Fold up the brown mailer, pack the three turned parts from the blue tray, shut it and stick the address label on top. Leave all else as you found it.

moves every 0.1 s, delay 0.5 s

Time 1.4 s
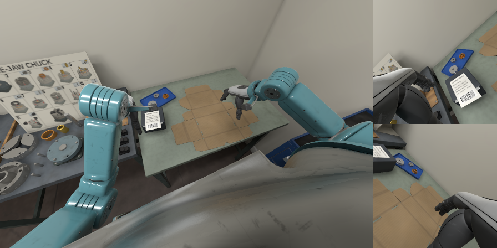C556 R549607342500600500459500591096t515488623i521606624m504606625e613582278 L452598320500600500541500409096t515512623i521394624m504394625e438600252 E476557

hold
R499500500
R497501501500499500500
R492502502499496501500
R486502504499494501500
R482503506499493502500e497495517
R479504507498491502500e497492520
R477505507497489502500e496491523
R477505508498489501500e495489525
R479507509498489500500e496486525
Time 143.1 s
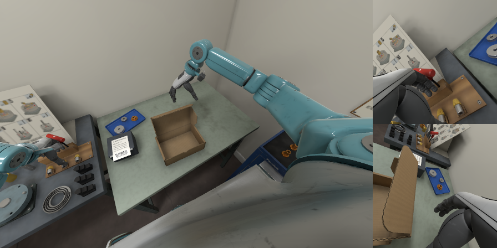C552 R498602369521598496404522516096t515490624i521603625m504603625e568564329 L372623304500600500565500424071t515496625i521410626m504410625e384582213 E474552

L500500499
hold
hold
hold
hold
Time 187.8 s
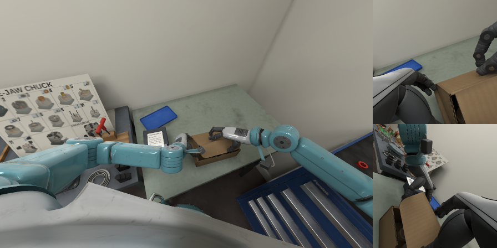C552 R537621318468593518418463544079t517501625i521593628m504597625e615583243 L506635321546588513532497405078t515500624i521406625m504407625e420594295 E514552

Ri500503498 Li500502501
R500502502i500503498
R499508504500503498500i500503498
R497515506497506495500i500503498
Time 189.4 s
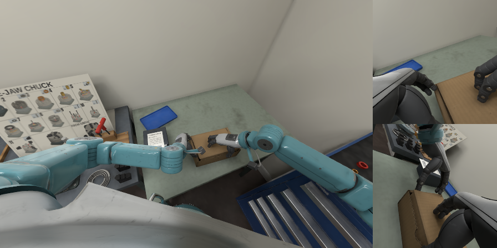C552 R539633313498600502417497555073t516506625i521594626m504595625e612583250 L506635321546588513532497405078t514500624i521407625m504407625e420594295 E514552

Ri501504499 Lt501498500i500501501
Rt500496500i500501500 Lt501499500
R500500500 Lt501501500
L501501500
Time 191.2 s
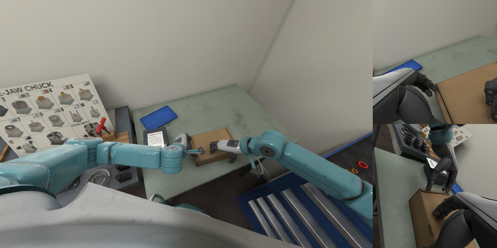C552 R540634309499600500416499554072t515504625i521590625m504590625e614582248 L506635320546588513532498405071t517496625i521410626m504411625e419595295 E514552

R538493537500487499500t500499500i500499500m499499500 L474504488518500509500t499514502i500494501m500501501e489504488
R537493537500486498500t500502500i500498500m500499500 L474505488517500509500e487509479
R531495531500488498500t500499500i500501500m500499500 L474505489517499508500t500495500i500506500m500504500e484510472
R517497518 L474505489517499508500i500502499m500501499e483510469
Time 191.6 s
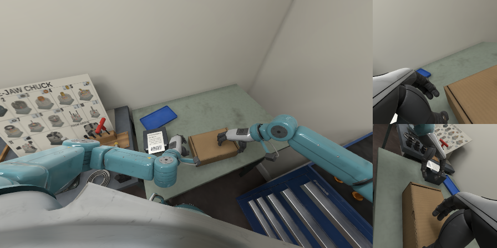C552 R552626320500600499409501542066t515507625i521587625m505588625e615575254 L496632317536588531531520407031t516471623i521428625m504421625e415595292 E514552

L474505489518500509500t501486498i500507499m500504499e483507468
L475505488518500509500t500496500m500504500e483505468
R501500500 L474505488518500509500t500496500m500509500e484503469
R501501500500500500500 L474506489518500508500t499498500i500504500m500504500e485502470
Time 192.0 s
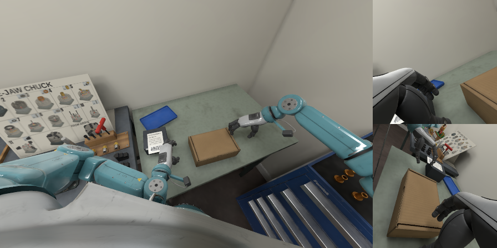C552 R567623335502600499403502524063t515508625i521585625m504587625e609571265 L485633312526581552527546415047t515484625i521422626m504422626e410597284 E514552

L478505491515500507500i501504500m500505500e488501476
L488502494508500504500t500497500m500504500e494500487
Lt500496500i500502500m500501500e498500496
L500500501t501486497i499508498m500504499
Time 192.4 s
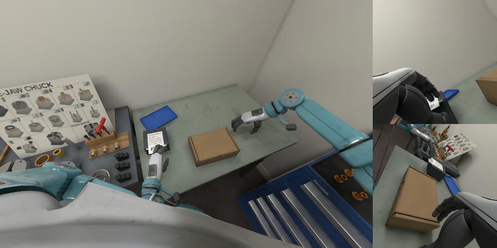C552 R569623337502600499403502523064t515508625i521586625m504586625e609570266 L474635309516568571520569430033t516476624i521429625m504427625e403600271 E514552

L500500501500500500500t500501500i500499500m500500501
L500500500t501494498i500504499m500504499
Lt499507501i500497501m500500501
Li500499501
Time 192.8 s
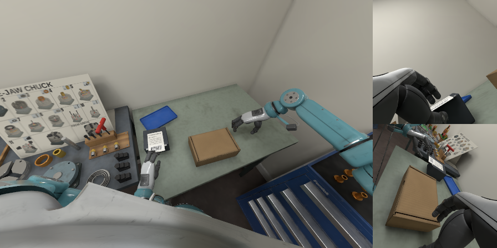C552 R569623336502600499403502523064t515508625i521586625m504586625e609570266 L468635306512559580515579440025t515473624i521433625m504432625e399600265 E514552

R499500499
hold
Lt500501501
hold
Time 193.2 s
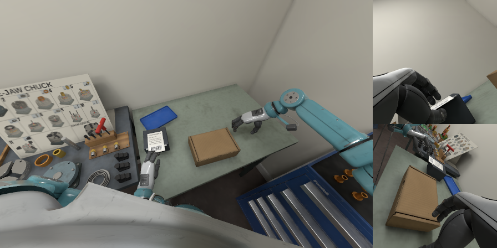C552 R569623336502600499403502523064t515508625i521586625m504586625e609570266 L468635306512559580515579440017t516467623i521436624m504435625e399600265 E514552

hold
L498501511t500499500
L495502521i500501500m500501500
L493503526
L494502523
R500499500 L496501514
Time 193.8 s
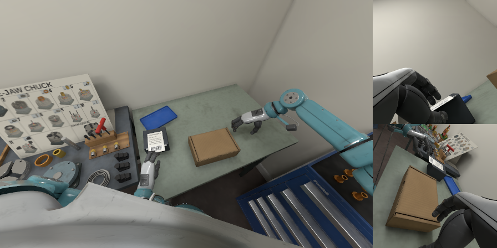C552 R568623336502600499403502523064t515508625i521586625m504586625e609570266 L468635306512559580515579440024t515473625i521434625m504434626e399600265 E514552

hold
L500500501
Lt500497500i500503500m500504500
Lt500495500i500505500m500506500
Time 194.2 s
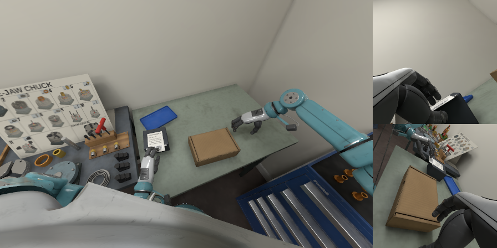C552 R568623336502600499403502523064t515508625i521586625m504586625e609570266 L466636314512559580515579440023t515472624i521435625m504434626e398598268 E514552

Lt500495500i500505500m500506500
Lt500495500i500505500m500506500
Lt500495500i500505500m500506500
Lt500495500i500505500m500501499
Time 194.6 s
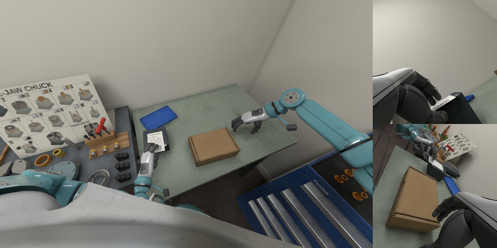C552 R568623336502600499403502523064t515508625i521586625m504586625e609570266 L465636317512559580515579440022t515472624i521435625m504435626e398597269 E514552

Lt500495500i500505500
Lt500494500i500506500
Lt500497499i500501499m500503499
Lt501492497i500504498m500505499
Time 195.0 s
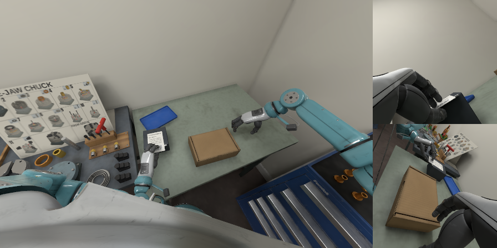C552 R568623336502600499403502523064t515508625i521586625m504586625e609570266 L465636317512559580515579440010t515466625i521441625m504441626e398597269 E514552

Lt501488495i499506497m500506498
Lt501492497i500504498m500505498
Lt500496499i500503499
Lt500496498i500504498
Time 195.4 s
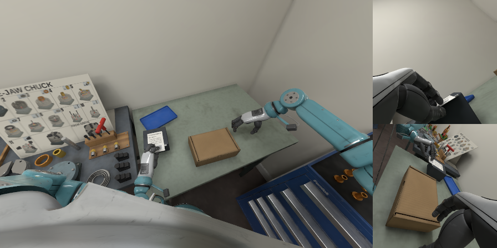C552 R568623336502600499403502523064t515508625i521586625m504586625e609570266 L465636316512559580514579440006t515464625i521446626m504440626e398597269 E514552

Lt501494498i499505498
hold
Lt501492497i499506498m500505498
Lt501491497
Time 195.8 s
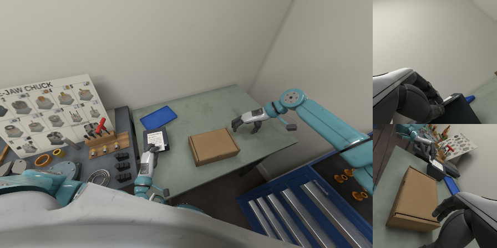C552 R568623336502600499403502523064t515508625i521586625m504586625e609570266 L465636317512558580515579441001t515460623i521446625m504441626e397597269 E514552

Lt501490497i500507497m501506498
Lt501491497
L499500501
L500495501
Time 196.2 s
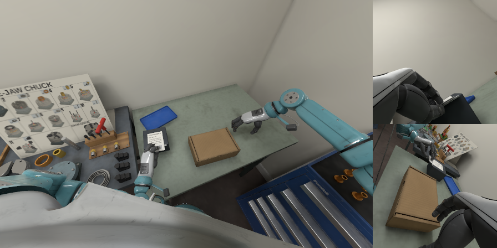C552 R568623336502600499403502523064t515508625i521586625m504586625e609570266 L465636317512558580515579441001t515460623i521447625m504441625e398597269 E514552

L500491502
L500489502
L498482508t501494498i499506498m500501499
L495470518t501496499i499505498e489485513
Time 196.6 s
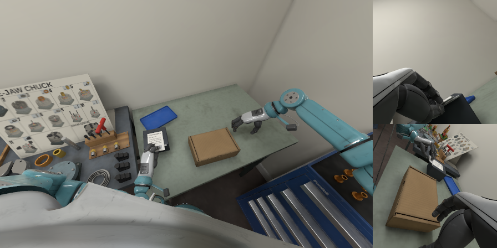C552 R568623336502600499403502523064t515508625i521586625m504586625e609570266 L465636317512558581515579441000t516459623i521447625m504442625e397597269 E514552

L495463528m499499500e488481518
L499462534t500501500i500503499e491482519
L512468530499501501500t500499500i500503499m500501500e502492518
L529476521498502502500t500497499i500504499e516505517
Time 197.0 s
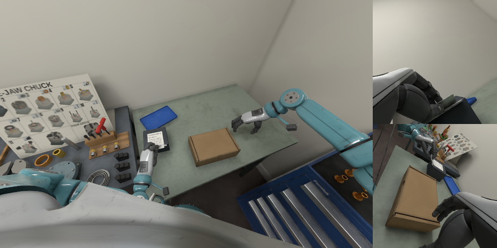C552 R568623336502600499403502523064t515508625i521586625m504586625e609570266 L465632318512559580515579440000t515458623i521447624m505445624e395595270 E514552

L543482513494506504500t500497499i500502499m500501500e525510519
L549485509488511507500t500496499i500503499e525506523
R500501500 L550486508483515509500t500495498i500504498m500501499e524499528
L550486508480518511500t501494498i500505498m500502499e525493533
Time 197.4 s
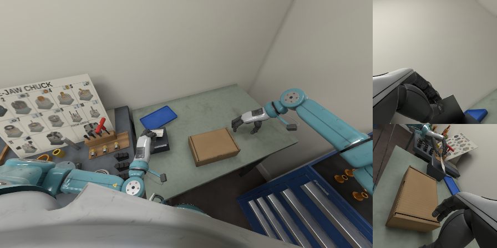C552 R568623336502600499403502523064t515508625i521586625m504586625e609570266 L464617329512559580514579440000t515459623i521447624m504444624e392589277 E514552

L548487505478520512500t501493497i499506498e527488536
L546489500477522513500t501492497m500503499e529484536
L542494494479524510500e522482530
L537500487482527505500
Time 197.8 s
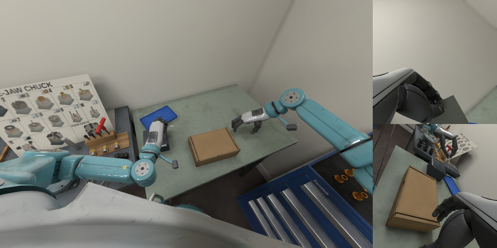C552 R568623336502600499403502523064t515508625i521586625m504586625e609570266 L482610335515570570502571429000t515459623i521447624m504445624e403591287 E514552

L534505486487529497500
L534506490492530489500
L534506495495530483500
L534507498497530480500
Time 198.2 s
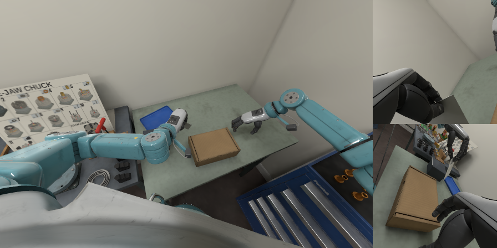C552 R568623336502600499403502523064t515508625i521586625m504586625e609570266 L502606335517590541469544416000t515459623i521448624m504445624e414585301 E514552

L534507499497529479500
L535507499497529479500
L526505501498522483500
L511503504499510491500
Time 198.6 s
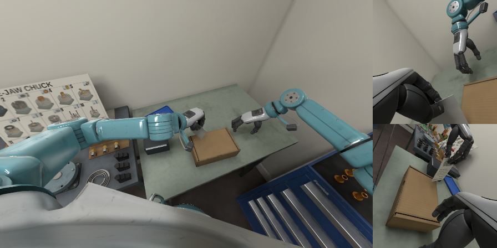C552 R569623336502600499403502523064t515508625i521586625m504586625e609570266 L518607329535592516438536430000t515459623i520448625m504446624e412581303 E514552

hold
Lt500496499i500504498m500501499
L499502500500500500500
hold
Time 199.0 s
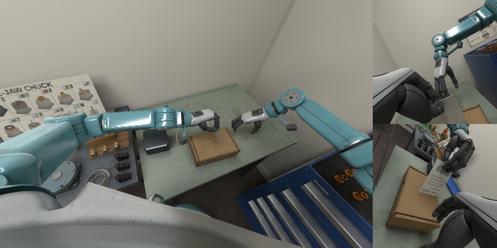C552 R569623336502600499403502523064t515508625i521586625m504586625e609570266 L534608328561579493427553457000t515459623i520448625m504446624e417573311 E514552

L500501500i500503499
L500502500t501493498i500505498m500503499
L500509500t502485494i499510496m501505498
L498517500t503479490i499515493m501507496
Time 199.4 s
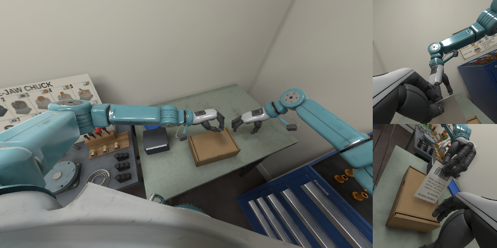C552 R569623336502600499403502523064t515508625i521586625m504586625e609570266 L535609328565575489427556461000t515459623i521448624m504445624e417571312 E514552

L493520498
L489518497m500507497
L487518497
R498500500 L487518497i496513494
